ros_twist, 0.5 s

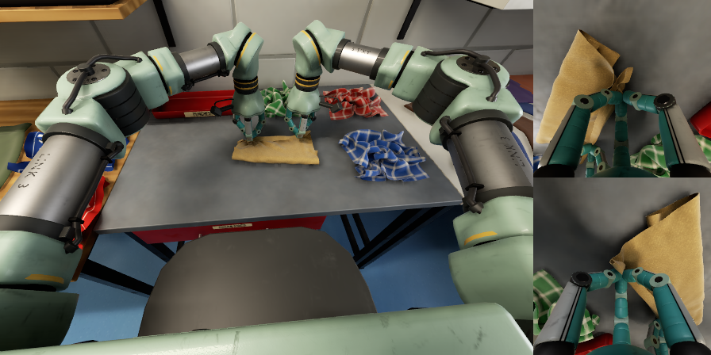R 589 -148 805, 0 0 -100, -44 90 1, 0, tips 0 -8 143, 5 5 143, -4 1 141. L 588 4 805, 0 0 -100, 55 83 0, 0, tips 0 9 143, 6 -3 142, -4 -4 141. Base. Head -5 51. Camera 102 -7 1207, 62 -5 -78, -8 -100 0

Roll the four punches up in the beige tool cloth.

right_twist: {linear: {x: 0.004, y: 0.000, z: -0.003}, angular: {x: 0.00, y: 0.00, z: 0.00}}
right_gripper: {position: 0.021}
right_thumb: {thumb_x: 0.000, thumb_y: 0.000, thumb_z: 0.000}
right_index: {index_x: 0.000, index_y: 0.000, index_z: 0.000}
right_middle: {middle_x: 0.000, middle_y: 0.000, middle_z: 0.000}
left_twist: {linear: {x: 0.003, y: -0.002, z: -0.004}, angular: {x: 0.00, y: 0.00, z: 0.00}}
left_gripper: {position: 0.017}
left_thumb: {thumb_x: 0.000, thumb_y: 0.000, thumb_z: 0.000}
left_index: {index_x: 0.000, index_y: 0.000, index_z: 0.000}
left_middle: {middle_x: 0.000, middle_y: 0.000, middle_z: 0.000}
cmd_vel: {linear: {x: 0.000, y: 0.000}, angular: {z: 0.000}}
head: {pan: 0.00, tilt: 0.00}
